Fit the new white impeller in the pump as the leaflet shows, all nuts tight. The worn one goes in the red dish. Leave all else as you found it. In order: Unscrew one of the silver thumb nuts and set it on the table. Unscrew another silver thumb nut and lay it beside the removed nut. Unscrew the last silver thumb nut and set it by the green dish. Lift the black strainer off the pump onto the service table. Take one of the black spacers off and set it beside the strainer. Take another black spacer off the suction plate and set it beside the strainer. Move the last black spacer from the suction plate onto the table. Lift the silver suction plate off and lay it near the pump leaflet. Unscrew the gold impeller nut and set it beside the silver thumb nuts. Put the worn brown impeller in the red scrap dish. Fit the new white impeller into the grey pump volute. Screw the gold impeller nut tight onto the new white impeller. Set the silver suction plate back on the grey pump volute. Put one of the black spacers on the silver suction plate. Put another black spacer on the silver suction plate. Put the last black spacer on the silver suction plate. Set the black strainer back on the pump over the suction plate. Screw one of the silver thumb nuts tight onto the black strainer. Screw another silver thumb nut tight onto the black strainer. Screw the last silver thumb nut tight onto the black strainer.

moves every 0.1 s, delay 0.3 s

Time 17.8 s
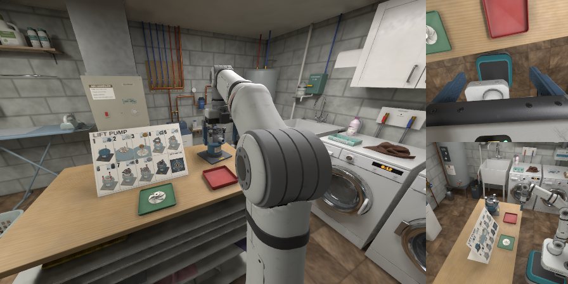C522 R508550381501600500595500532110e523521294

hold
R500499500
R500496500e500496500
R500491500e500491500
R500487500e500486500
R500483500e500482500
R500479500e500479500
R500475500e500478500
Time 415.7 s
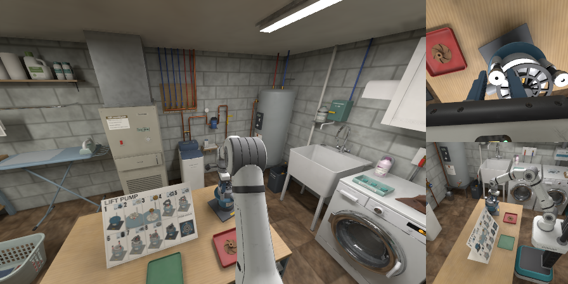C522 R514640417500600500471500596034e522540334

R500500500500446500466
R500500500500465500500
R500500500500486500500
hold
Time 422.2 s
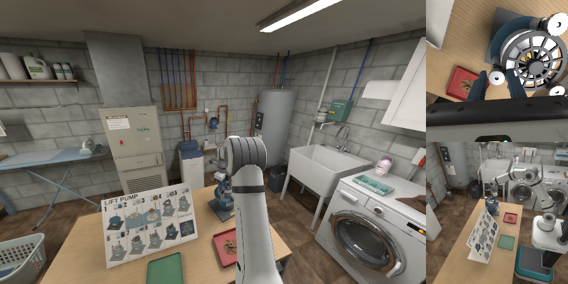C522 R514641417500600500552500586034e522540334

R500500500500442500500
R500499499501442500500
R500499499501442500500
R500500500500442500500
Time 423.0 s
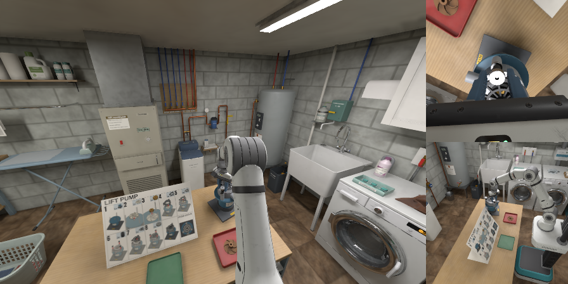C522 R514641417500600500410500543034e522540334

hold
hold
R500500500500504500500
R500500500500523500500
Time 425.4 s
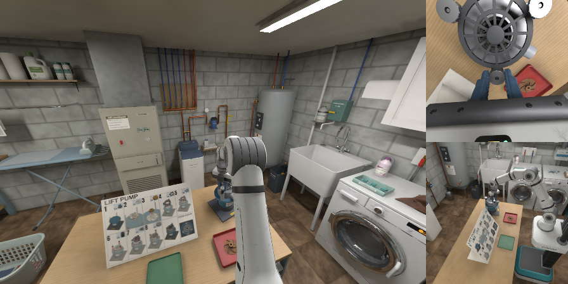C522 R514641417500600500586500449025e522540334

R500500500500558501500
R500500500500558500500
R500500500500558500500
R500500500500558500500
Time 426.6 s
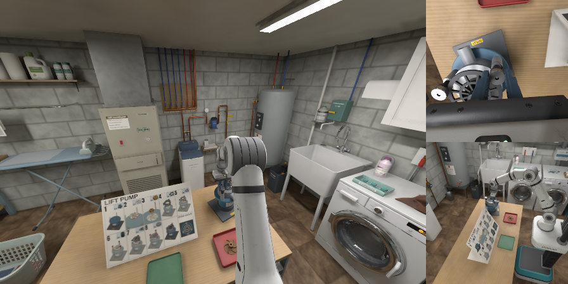C522 R514641417500600500405501469025e522540334

R500500500500500500509
hold
hold
R500500500500496500500
R500500500500477500500
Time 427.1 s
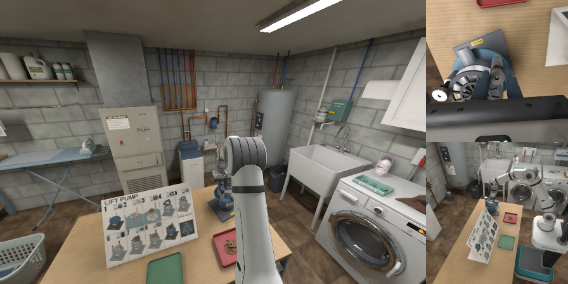C522 R514641417500600500405501470030e522540334

R500499500500456500500
R500499500500444500500
R500499500500442500500
R500500499500442500500
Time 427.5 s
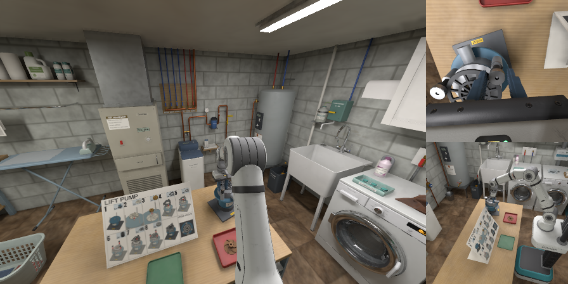C522 R514641417500600500409500458034e522540334

R500500499500442500500
R500500500500442500500
R500500500500442500500
R500500500500442500500
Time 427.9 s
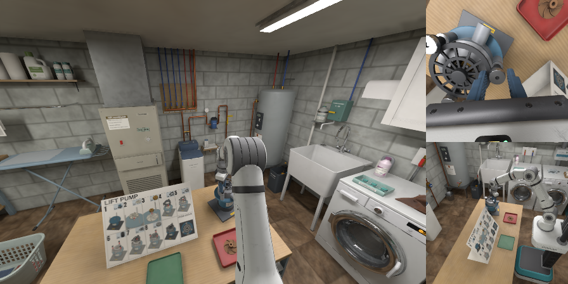C522 R514641417500600500468500405034e522540334

R500500500500442500500
R500499500500442500500
R500500500500442500500
R500500500500442500500
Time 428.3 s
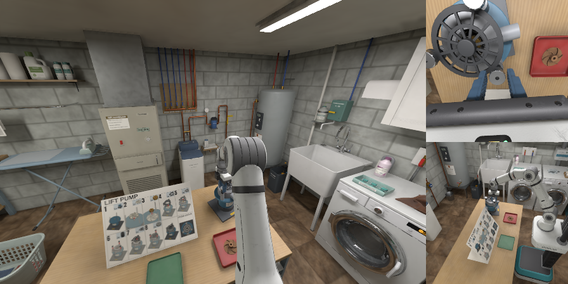C522 R514641417500600500549500413034e522540334

R500500499500442500500
R500500499500442500500
R500500500501442500500
R500500500501442500500
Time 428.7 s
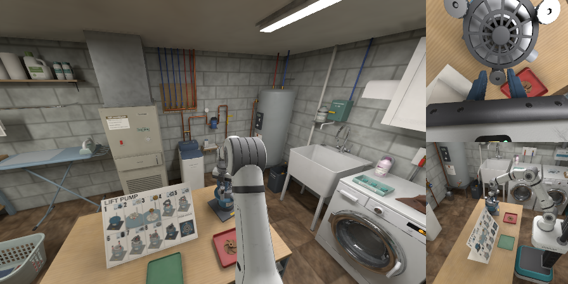C522 R514641417500600500598500478034e522540334

R501499500500442500500
R501499500500442499500
R500500500500442500500
R499500499500442500500
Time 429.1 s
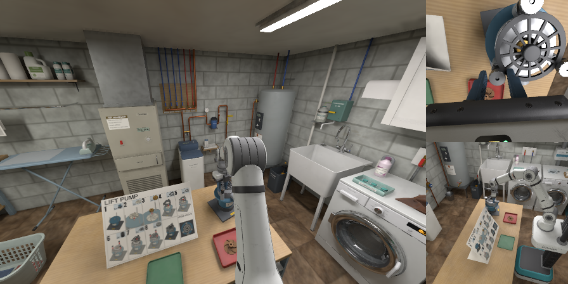C522 R514641417500600500582500557034e522540334

R500500500501442500500
R500500500501442500500
R500499500500442500500
R500499500500442500500
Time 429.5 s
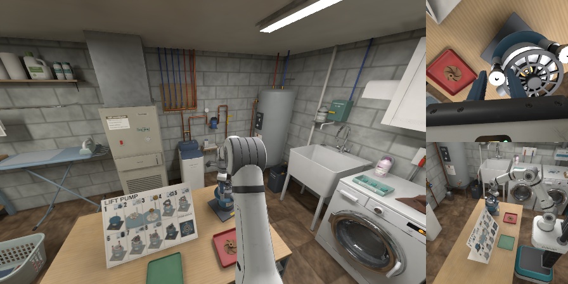C522 R514641417500600499513501599034e522540334

R500500500500442500500
R500500499500442500500
R500500500501446500466
R500500500501465500500
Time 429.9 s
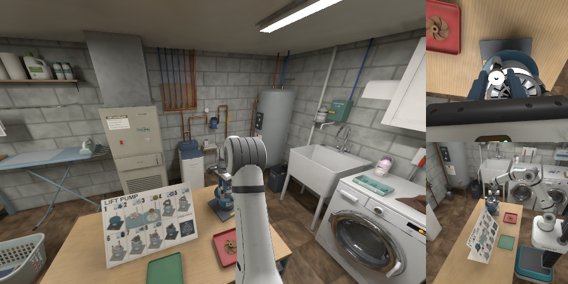C522 R514641417500600500435500576034e522540334

R501500500500486500500
hold
hold
hold
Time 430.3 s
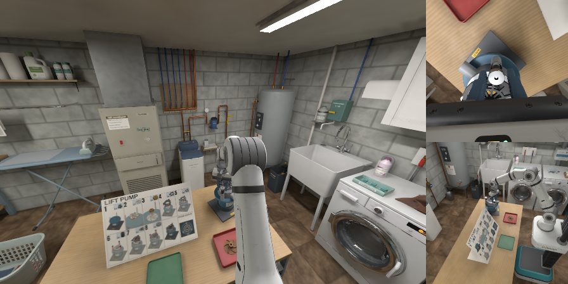C522 R514641417500600500401500515031e522540334

R500499500500504500500
R500500500500523500500
R500500500500544500500
R500500500500556500500
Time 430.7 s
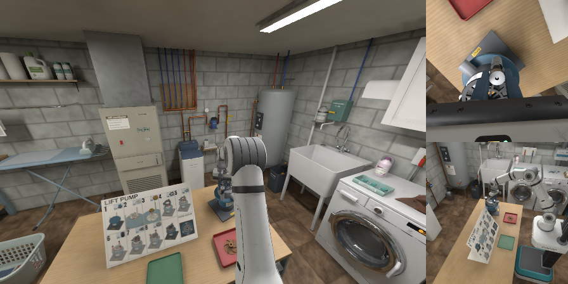C522 R514641417500600500401500513025e522540334

R500500500500558500500
R500500500500558500500
R500500500500558500500
R500500500500558500500
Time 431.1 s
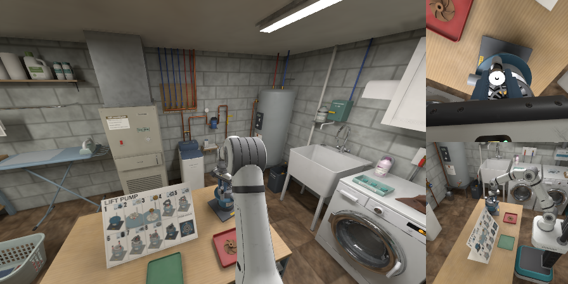C522 R514641417500600500428500569025e522540334

R500500500500558500500
R500500500500558500500
R500500500500558500500
R500500500500558501500
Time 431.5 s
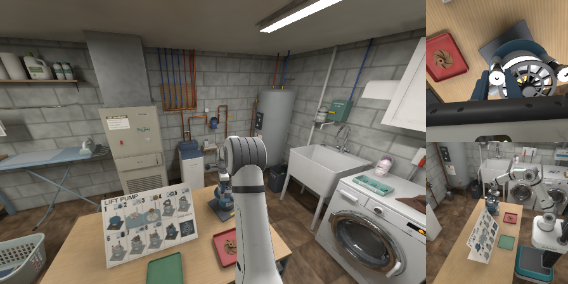C522 R514641417500600500502500600025e522540334

R500500500500558501500
R500500500500559500500
R500500500499559500500
R500500500499558501500
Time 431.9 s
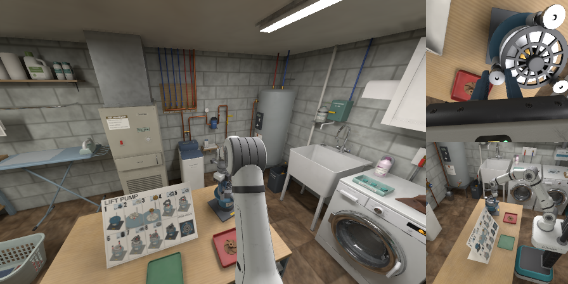C522 R514641417500600500575500566025e522540334

R500500500500558501500
R500500500500558500500
R500500500500558500500
R500500500500558500500
